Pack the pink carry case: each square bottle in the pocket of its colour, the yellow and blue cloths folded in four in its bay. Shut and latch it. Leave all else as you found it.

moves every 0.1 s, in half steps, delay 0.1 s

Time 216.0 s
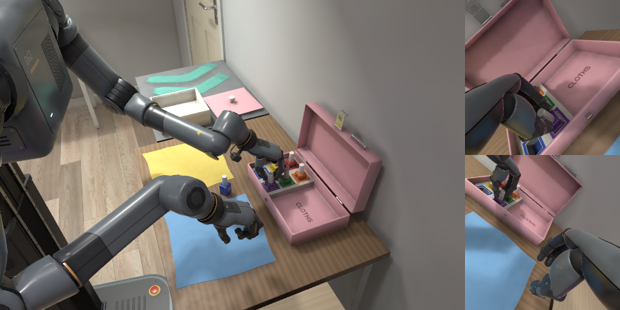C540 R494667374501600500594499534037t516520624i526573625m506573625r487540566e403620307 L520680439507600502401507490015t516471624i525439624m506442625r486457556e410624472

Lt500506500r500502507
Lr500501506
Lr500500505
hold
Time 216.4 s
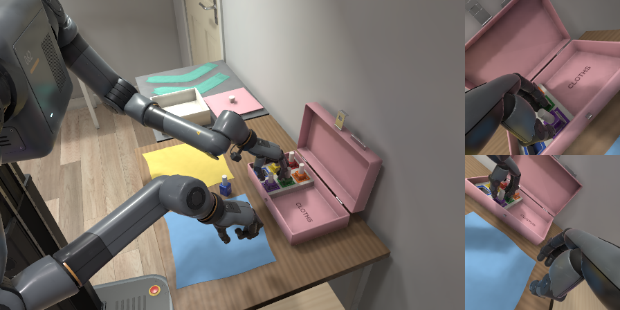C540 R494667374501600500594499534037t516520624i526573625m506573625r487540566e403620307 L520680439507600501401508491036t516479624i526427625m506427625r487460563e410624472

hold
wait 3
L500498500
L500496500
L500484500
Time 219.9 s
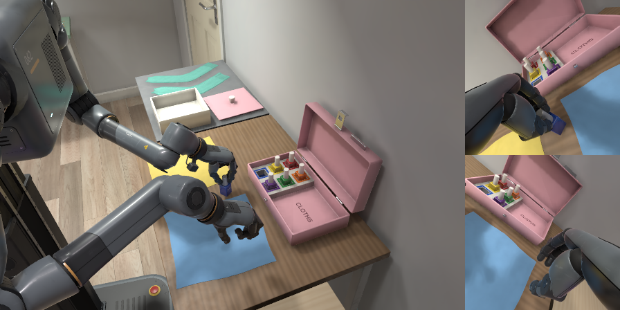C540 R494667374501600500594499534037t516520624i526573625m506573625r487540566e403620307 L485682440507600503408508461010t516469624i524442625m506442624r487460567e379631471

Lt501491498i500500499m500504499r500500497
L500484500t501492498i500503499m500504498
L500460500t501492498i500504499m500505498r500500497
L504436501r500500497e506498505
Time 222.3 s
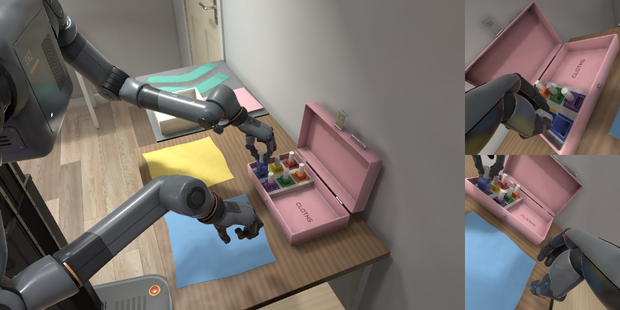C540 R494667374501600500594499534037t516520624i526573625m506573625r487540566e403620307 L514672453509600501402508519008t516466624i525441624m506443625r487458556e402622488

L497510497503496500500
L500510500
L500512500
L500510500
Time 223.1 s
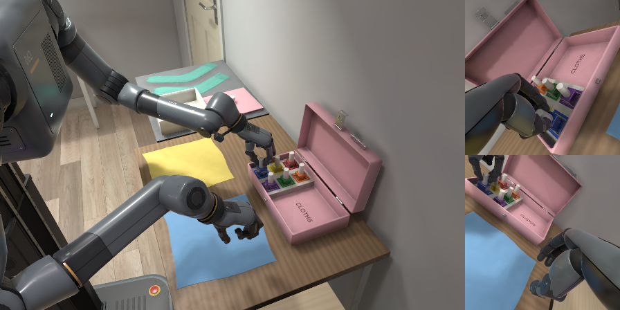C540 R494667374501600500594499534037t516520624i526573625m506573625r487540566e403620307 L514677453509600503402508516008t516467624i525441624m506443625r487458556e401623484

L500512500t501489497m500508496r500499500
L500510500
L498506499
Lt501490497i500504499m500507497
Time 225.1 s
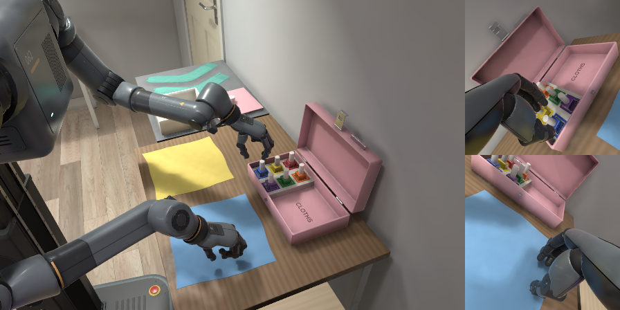C540 R484687376500600499596500527037t516520624i526573625m506573625r487540566e392624315 L504666446506600502400506504036t517480624i526427625m506427625r487460566e395626482

L403504419498462509500
L406520422498464509500
L409542427496470507500e443514446
L423566439498480506500
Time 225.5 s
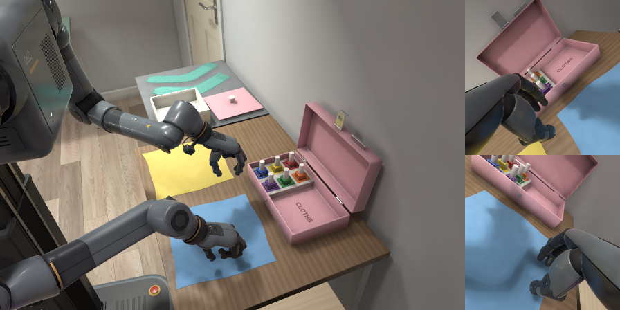C540 R484687376500600500596500527037t516520624i526573625m506573625r487540566e392624315 L483670429500600500403501477036t517479624i526427625m506427625r487460566e381631469

L438584452
L455578464
L470558477
L484534488
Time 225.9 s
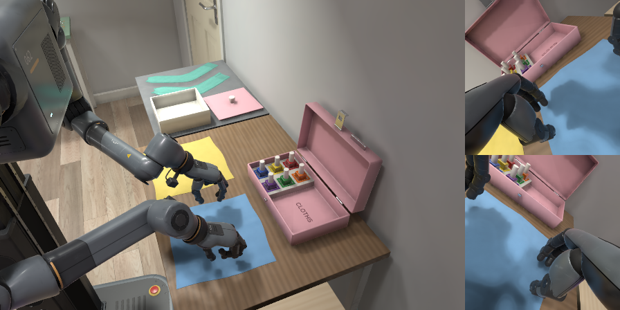C540 R484687376500600500596500527037t516520624i526573625m506573625r487540566e392624315 L474684422499600500403499474036t517479624i526427625m506427625r487460566e375631465

hold
hold
L500500500
R500514503 L499514502500498500500
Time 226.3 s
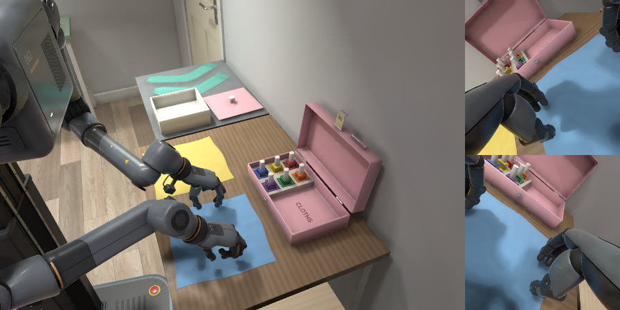C540 R484687376500600500596500527037t516520624i526573625m506573625r487540566e392624315 L472687421499600500403499474036t517479624i526427625m506427625r487460566e374631465

R502534504500498500500 L499534504
R503540505 L500540506500498500500
R503532505 L502532504
R500520503 L500520503
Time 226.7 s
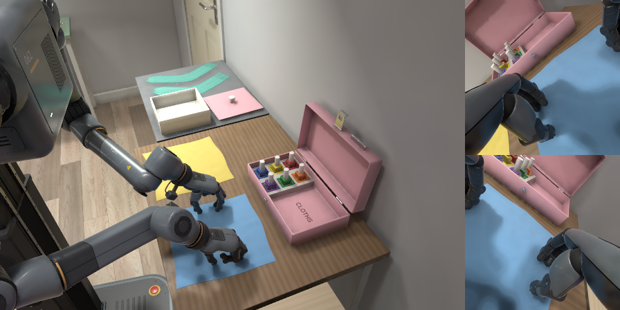C540 R485694377500600500596500527037t516520624i526573625m506573625r487540566e392625317 L473693421500600500404500473034t517479624i526428624m506429624r487460566e375632464

R498516499t501501500 L496516502i500498501
R501512498i500501500 L497512500m500498501
R501510498t502501500 L499510502t500501500i500498501
Li500498500m500498500
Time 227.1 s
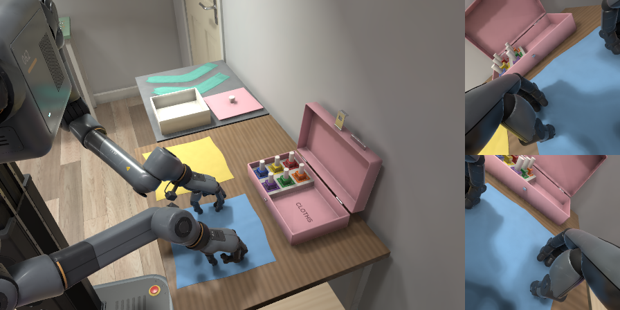C540 R485694377500600500596500527037t516519624i526572625m506573625r487540566e393625318 L472693421501600500404500473034t517479624i526428625m506428624r487460566e375631464

R498508499t502502500 L499508502
Rt502503500m500501500
R498506499 Lm500498501
Li500498501
Rt502502500i500501500 L499506502
Lt499501500i500497501
hold
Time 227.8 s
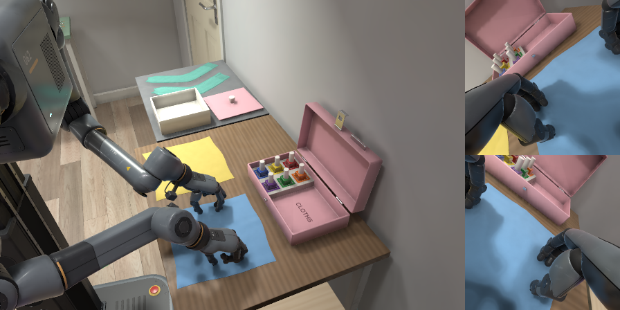C540 R485694377500600500596500528036t517521623i526573625m506573624r487540566e393625317 L472693421500600500404500473036t517479624i526427625m506427625r487460566e374632464

Rt501502500i500499500m500499500 Lt500498500i500500501m500500501
Rt500505500i500495500m500495500 Lt500494500i500505500m500505500
Li499506500
Ri500495500m500495500 Lt500495500i499508499m500506500
Rt500505500i500495500m500495500 Lt500496500m500505500
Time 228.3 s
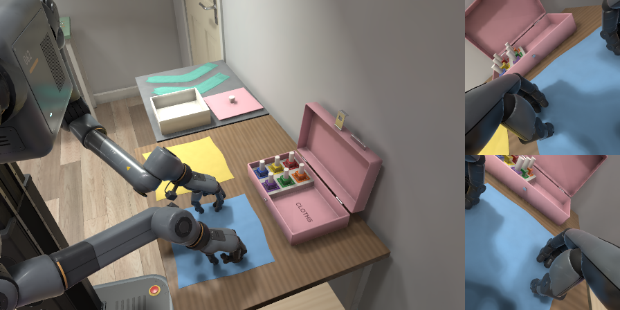C540 R485694377500600500596500528029t517523624i525569625m506569624r487540566e393625317 L473693421500600500404500473026t517474624i525432625m506432625r487460566e374632464

Ri500495500m500495500 Lt500496500i499506500m500505500
Rt500505500i499495500m500495500 Lt500496500i500505500m500505500
Rt500505500i499495500m500495500 Lt500495500i500505500m500505500
Rt500505500i499495500m500495500 Lt500495500i499506500m500505500
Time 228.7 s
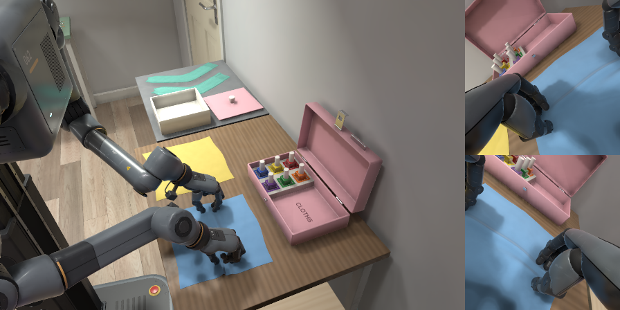C540 R485694377500600500596500527021t516526624i525564625m506563625r487540566e393625317 L472693421500600500404500473016t517470624i525438625m506437625r487460566e374632464

Rt501506500i499494500m500495500 Lt500495500i499505500m500505500
Rt501506500i499494500m500495500 Lt500495500i499506500m500505500
Rt501507500i499494500m500495500 Lt500495500i499506500m500505500
Rt500507500i499493500m500495500 Lt500495500i499506500m500505500
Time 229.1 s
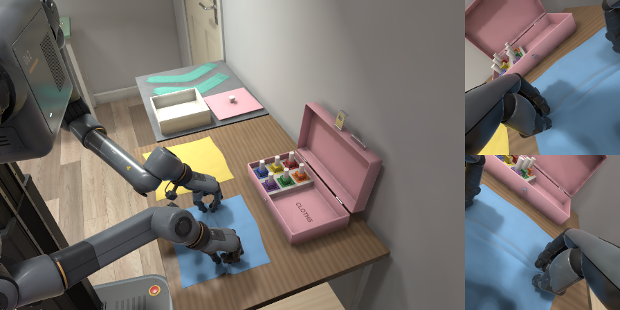C540 R485694377500600500596500527010t516531624i524557625m506557625r487540566e393625318 L472693421500600500404500473005t517465624i524443625m506443625r487460566e374632464

Rt500508500i499493500m500495500 Lt500495500i499507499m500505500
Rt500502499i499492498m500494499 Lt500494500i499507499m500505500
Rm500494500 Lt500493499i500503499m500506499
Rt501505498i500497499m500498499 Lt500494499i500505499m500502499
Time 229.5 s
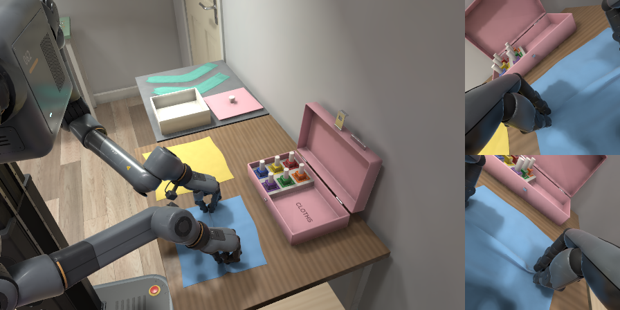C540 R485694377500600500596500528000t516534624i524549624m506552625r487540566e393625317 L472693421500600500404500473000t516463625i524447626m506447626r487460566e374632464

Rt502519495i499493498m500495497r500500499 Lt502481493i499511496m500509495r500500499
Rt504531489i499488495m500491494r500500497 Lt504469487i499517493m500514492r500500497
Rt505536484i499483492m500487492 Lt505464483i498521491m500517491
Rr500500497 Lr500500497
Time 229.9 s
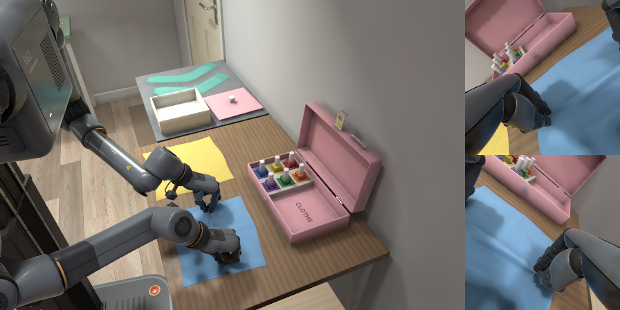C540 R485694377500600500596500527000t516535624i524550625m506551624r487540564e393625318 L472693421500600500404500473000t516462625i524448625m506449625r487460564e374632464

R501502496r500500497 L500502500r500500497
R500494497 L500494503e505500512
R501482498t505535484r500500497 L502482501t506463482r500500497e513498525
R501472498r500500497 L500474500r500500497e510498522
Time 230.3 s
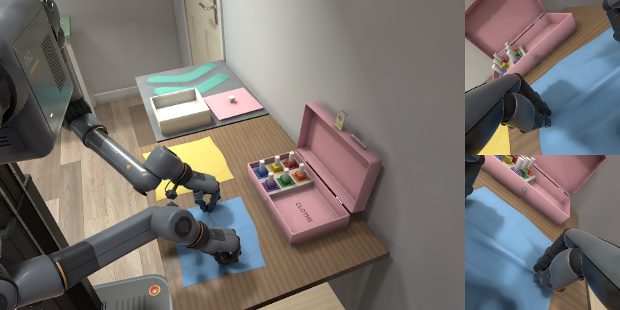C540 R485692377500600500596500527000t516535624i524550625m506551624r487540561e392625317 L472691421500600500404500473000t515463625i524449625m506449625r487460561e376631467

R500478500 L499480502
Rr500501498 L499492502r500499498
Rr500501498 L500498500
R501500498 Lr500499499
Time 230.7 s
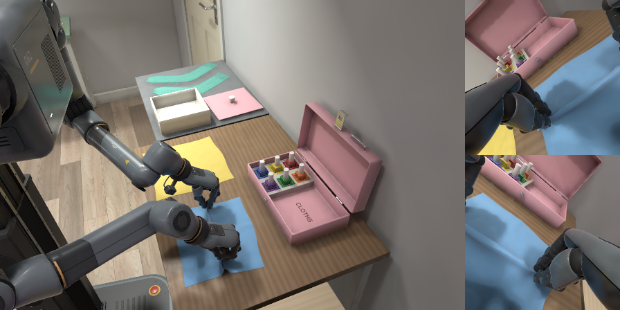C540 R485689377500600500596500527000t516536624i524550625m506551624r487541558e392625316 L472688421499600500404499473000t515463625i524449625m506449625r487459558e376631468

Rr500501499 Lr500499499
Lr500499499
Rr500501499 Lr500499499
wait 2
R505478497 L504478498
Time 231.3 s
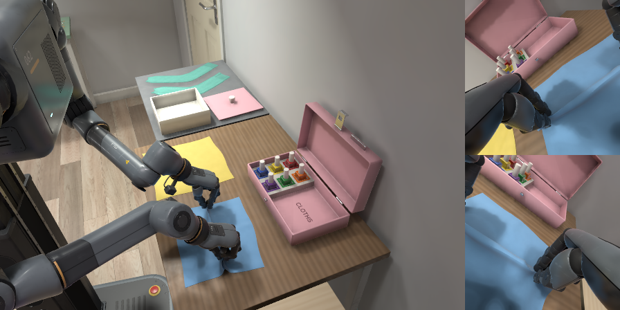C540 R485689377500600500596500527000t516536624i524550625m506551624r486543556e392625316 L472688421499600500404499473000t515463625i524449625m506450625r486458557e376631468

R511454496 L511454496
R516432493 L516432493
R521418491 L520418489e524500494
R526414488 L527414487501500498500e548498509
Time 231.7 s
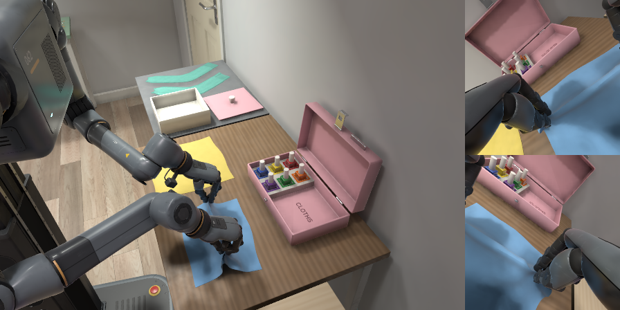C540 R487677376500600500596500527000t516536624i524550625m506551624r486543556e395623313 L475677420499600500404499473000t515463625i524449625m506450625r486457557e379631466

R529420488502502501500 L536422486500504500500e557496510
R512446486502518501500 L548448491500518500500e556494511
R490476487499536502500 L558476494500536500500e551492517
R479490490499544502500 L563490494500544500500e549490513
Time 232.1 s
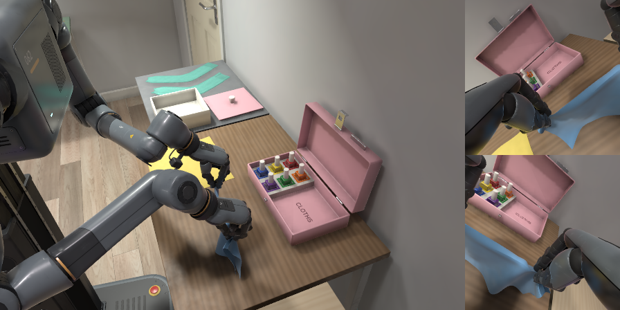C540 R491663373500600501598500518000t516536624i524550625m506551624r486543556e396624314 L484663418500600500402500482000t515463625i524449625m506450625r486457557e391630470

R480494493500546500500 L567492489498544499500
R485498495498546499500 L571496485498546499500
R489502498497546500500e487518546 L572500480498546499500
R486504504499544502500e492516549 L568502476497544500500t506463483
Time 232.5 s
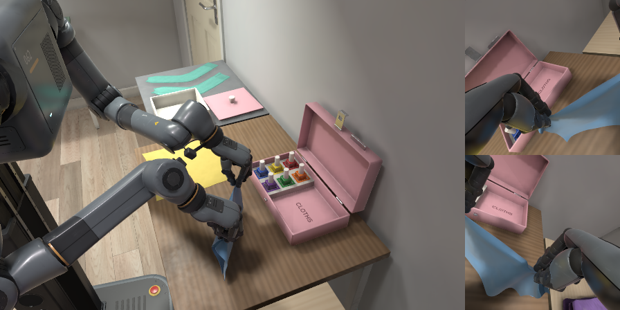C540 R487662371500600500599500488000t515536624i524550625m506551624r486543556e391627321 L497662415500600501401499512000t515463625i524449625m506450625r486457557e401627472

R481506513500542500500e491514550 L557506480497542500500
R475520520500530500500 L526518494497530497500
R467534527498516499500 L492534512498516496500
R456542530495506493500 L465544525497506492500
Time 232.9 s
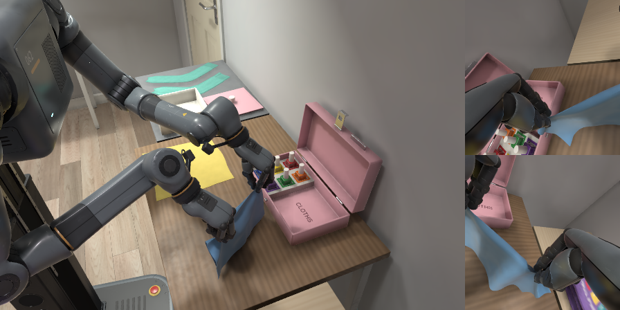C540 R483664374500600501591500459000t515536624i524550625m506551624r486543556e389629331 L508664412500600501409499541000t515463625i524450625m506450625r486457557e413622474

R446546535493500486500 L452546535492502485500
R445546537492500482500 L446548538490500481500
R447546537492500482500 L446548538492498482500
R452546535492498482500 L452546535492500482500
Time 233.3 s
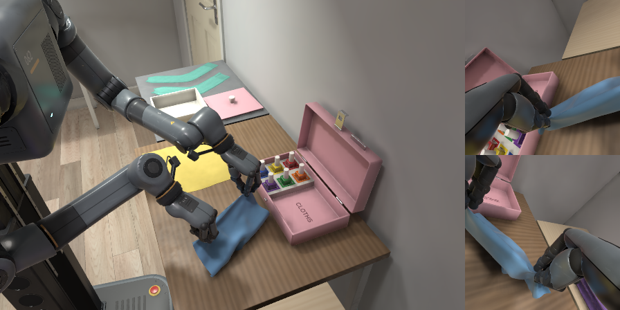C540 R473674381509599495589490456000t515536624i524550625m506551624r486543556e381628332 L499674418509599496411510544000t514463625i524450625m506449625r486457557e399626480

R456544530493498484500 L454546532492500482500m500516490
R457544529493500484500e497500503 L457546532492500482500
R458542527492500485500 L460544529492500485500
R464538524493500486500 L465540525493498486500
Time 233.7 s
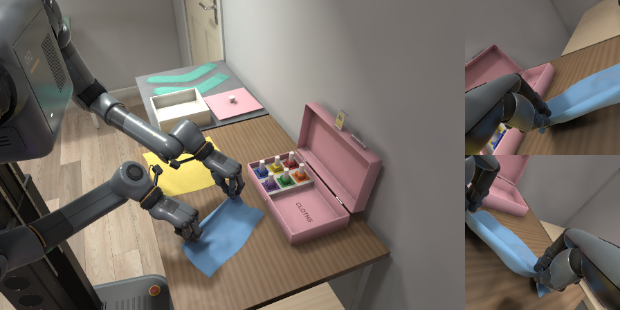C540 R463684388522597489587475458000t515538624i524550625m506549623r486543556e378627333 L489683425522597489413525543000t514463625i524450625m506449625r486457557e381627483

R470532519495500488500 L470532522493498486500
R485518511t506527487 L482518511t507462483
L495506503
hold
